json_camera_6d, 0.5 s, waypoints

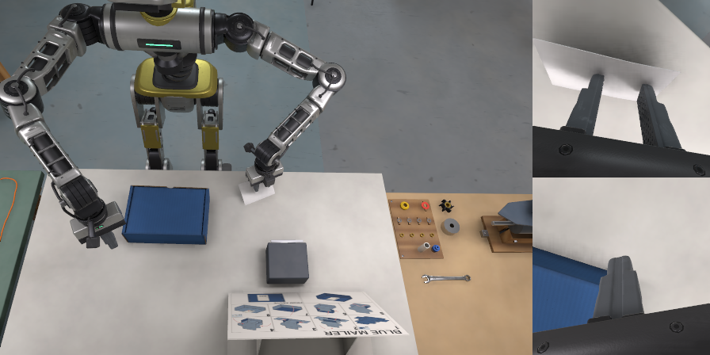R -404 172 993, 4 66 75, -86 41 -31, 0. L -14 27 1277, -9 47 88, 90 -34 27, 34. Base. Camera 1176, 9 -47 -88
{"right": {"position": [-0.404, 0.172, 0.993], "rotation": [0.508, 0.635, -0.582, -0.860, 0.408, -0.306], "gripper": 0.000}, "left": {"position": [-0.014, 0.027, 1.277], "rotation": [-0.428, -0.813, 0.396, 0.900, -0.341, 0.272], "gripper": 0.034}, "base": [0.000, 0.000, 0.000]}

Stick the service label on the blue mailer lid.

{"right": {"position": [-0.404, 0.173, 0.993], "rotation": [0.508, 0.635, -0.582, -0.860, 0.408, -0.306], "gripper": 0.000}, "left": {"position": [-0.072, 0.016, 1.277], "rotation": [-0.188, -0.875, 0.446, 0.978, -0.124, 0.170], "gripper": 0.034}, "base": [0.000, 0.000, 0.000]}
